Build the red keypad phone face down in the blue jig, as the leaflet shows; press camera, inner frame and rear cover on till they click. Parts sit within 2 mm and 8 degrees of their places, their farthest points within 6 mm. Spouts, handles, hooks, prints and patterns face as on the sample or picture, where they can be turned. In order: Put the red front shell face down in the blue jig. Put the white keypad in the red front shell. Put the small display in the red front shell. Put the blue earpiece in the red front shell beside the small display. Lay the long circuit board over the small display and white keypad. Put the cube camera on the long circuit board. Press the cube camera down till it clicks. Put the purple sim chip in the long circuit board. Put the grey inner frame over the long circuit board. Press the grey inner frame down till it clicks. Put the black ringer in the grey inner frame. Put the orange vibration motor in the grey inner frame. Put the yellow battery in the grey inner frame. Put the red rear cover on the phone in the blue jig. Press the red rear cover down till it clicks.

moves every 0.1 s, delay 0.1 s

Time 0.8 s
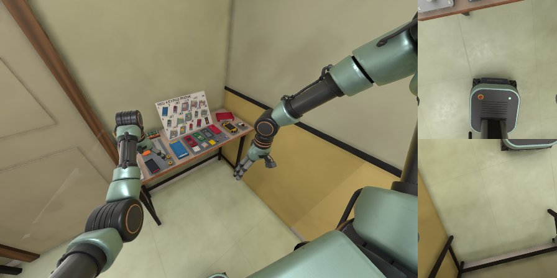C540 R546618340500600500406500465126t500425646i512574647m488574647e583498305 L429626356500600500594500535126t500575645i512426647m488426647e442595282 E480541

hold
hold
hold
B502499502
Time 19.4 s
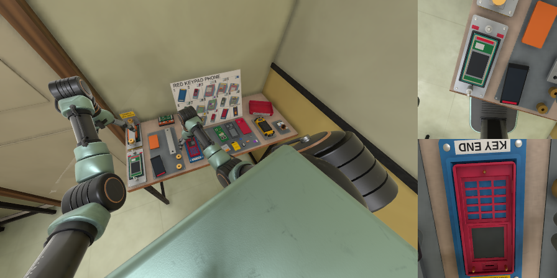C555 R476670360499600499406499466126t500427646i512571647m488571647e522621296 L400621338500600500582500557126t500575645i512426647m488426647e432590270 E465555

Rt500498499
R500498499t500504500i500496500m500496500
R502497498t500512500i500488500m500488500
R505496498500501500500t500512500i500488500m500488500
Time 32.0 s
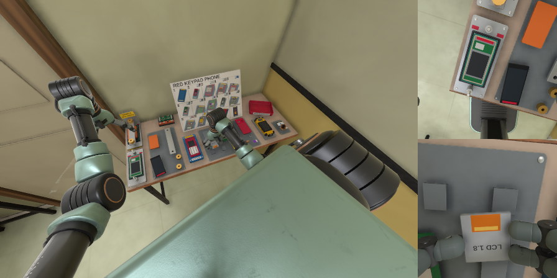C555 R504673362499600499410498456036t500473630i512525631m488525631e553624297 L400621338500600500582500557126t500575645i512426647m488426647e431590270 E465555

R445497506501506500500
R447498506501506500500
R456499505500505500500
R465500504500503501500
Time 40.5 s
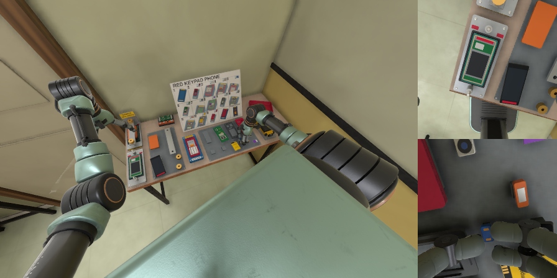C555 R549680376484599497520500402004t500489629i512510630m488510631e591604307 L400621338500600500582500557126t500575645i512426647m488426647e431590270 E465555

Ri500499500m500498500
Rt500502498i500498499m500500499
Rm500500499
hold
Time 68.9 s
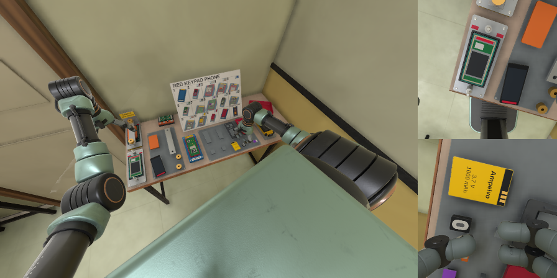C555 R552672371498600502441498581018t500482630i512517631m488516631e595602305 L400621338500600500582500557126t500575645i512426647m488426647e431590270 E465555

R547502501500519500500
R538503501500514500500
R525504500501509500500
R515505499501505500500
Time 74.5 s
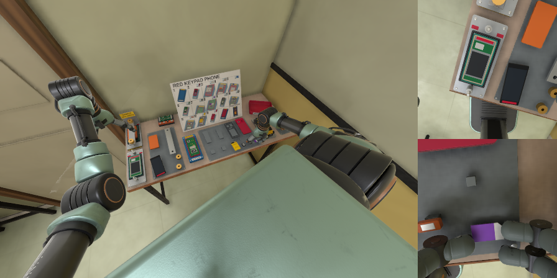C555 R573680370502600500596498529020t500481629i512519631m488517630e605591304 L400621338500600500582500557126t500575645i512426647m488426647e431590270 E465555

R497488498
R486486496
R472488492
R459489490
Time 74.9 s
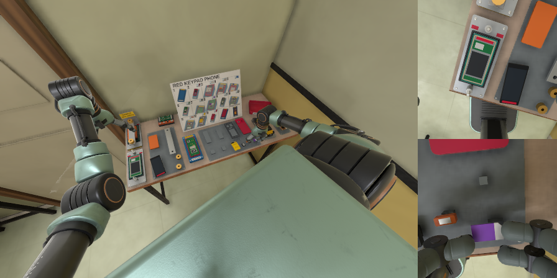C555 R569676370502600500596498529020t500481629i512519631m488516630e606589305 L400621338500600500582500557126t500575645i512426647m488426647e431590270 E465555

R451491488
R446493487
R447495488
R448496488
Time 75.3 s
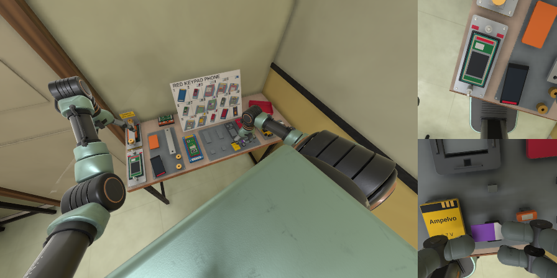C555 R548673365502600501596498529020t500481629i512519631m488516630e597602302 L400621338500600500582500557126t500575645i512426647m488426647e431590270 E465555

R447496488
R446496487
R447497487
R447498487
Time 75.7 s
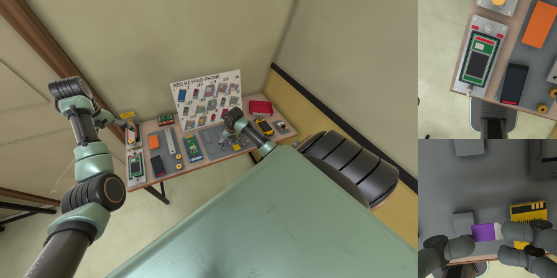C555 R526672361502600500596498529020t500481629i512519631m488516630e576618298 L400621338500600500582500557126t500575645i512426647m488426647e431590270 E465555

R446498487
R447498488
R448499488
R447499488
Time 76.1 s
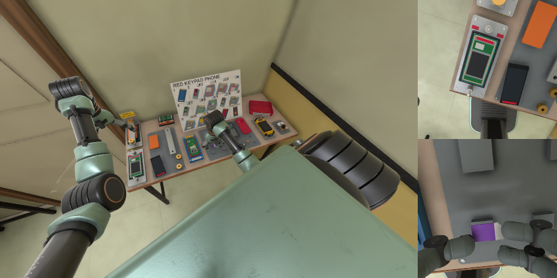C555 R504672356502600500596498529020t500481629i512519631m488516630e551626292 L400621338500600500582500557126t500575645i512426647m488426647e431590270 E465555

R447499488
R455500489
R465501491
R478502494
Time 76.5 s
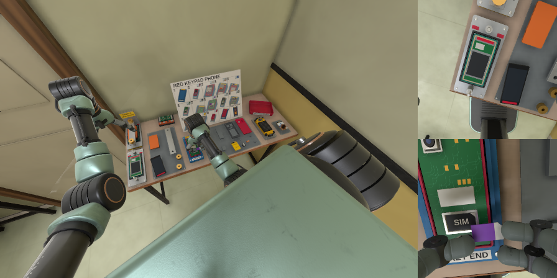C555 R484672351503600500596497529020t500481629i512519631m488516630e529626287 L400621338500600500582500557126t500575645i512426647m488426647e432590270 E465555

R489502497
R497502498
hold
hold
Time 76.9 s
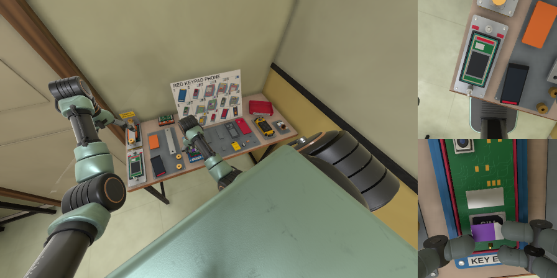C555 R479673350503600500596497529020t500481629i512519631m488516630e523624286 L400621338500600500582500557126t500575645i512426647m488426647e431590270 E465555

hold
hold
hold
R501500500
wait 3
R500502499
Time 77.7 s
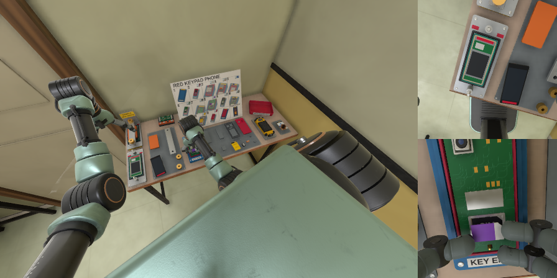C555 R479674351502600500596498529020t500481629i512519631m488516630e524625286 L400621338500600500582500557126t500575645i512426647m488426647e431590270 E465555

R500505500
R500505499
R500504499
hold
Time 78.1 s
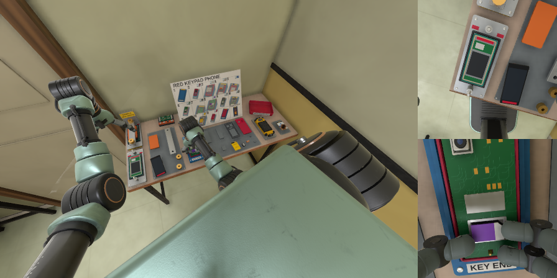C555 R479676351502600500596498529020t500481629i512519631m488516630e524625286 L400621338500600500582500557126t500575645i512426647m488426647e431590270 E465555

R501501499
hold
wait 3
Rt500501500i500499500
Rt500499500i500501500m500501500
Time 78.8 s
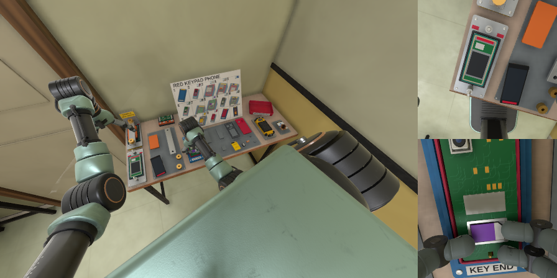C555 R479676351502600500596498529020t500481629i512519631m488516630e524625286 L400621338500600500582500557126t500575645i512426647m488426647e431590270 E465555

Rt500497500i500502500m500503500
Ri500503500
Ri500501500
hold
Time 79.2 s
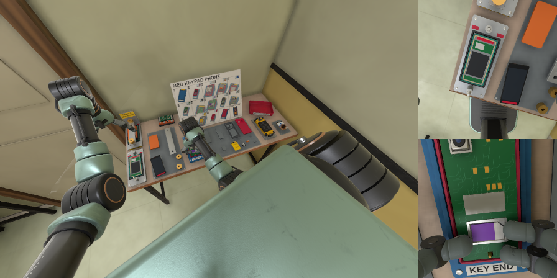C555 R479676351502600500596498529024t500479629i512521631m488518630e524625286 L400621338500600500582500557126t500575645i512426647m488426647e431590270 E465555

R500497499
R500494499
R500491499m500502500
R500490499
R500492499
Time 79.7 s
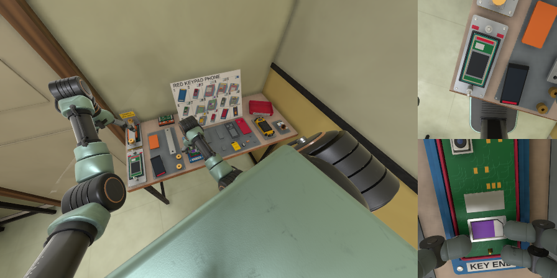C555 R479675351502600500596498529025t500478629i512521631m488519630e524625286 L400621338500600500582500557126t500575645i512426647m488426647e431590270 E465555

hold
hold
hold
R501496499
R501493499
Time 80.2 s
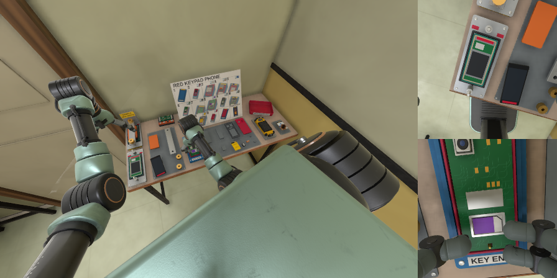C555 R479673351502600500596498529026t500478629i512521631m488520630e523624286 L400621338500600500582500557126t500575645i512426647m488426647e431590270 E465555

R500493499
R500494499
hold
hold
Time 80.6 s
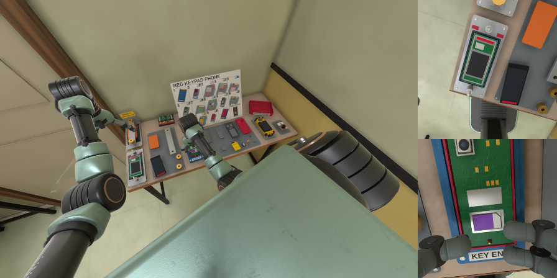C555 R479671351502600500596498529026t500478629i512521631m488520630e523624286 L400621338500600500582500557126t500575645i512426647m488426647e431590270 E465555

hold
Rt500498503i500502502m500502503
Rt500490510i500513511m500513512
Rt500468517i500532516m500533517
Rt500458513i500540513m500541513
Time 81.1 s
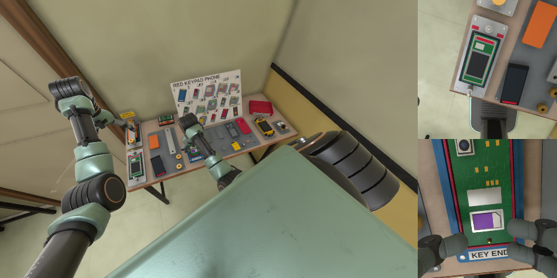C555 R479670351502600500596498529041t500471637i512529638m488529639e523624286 L400621338500600500582500557126t500575645i512426647m488426647e431590270 E465555

Rt500461505i500535505m500535505
hold
Rt500488498i500512498m500512498
hold
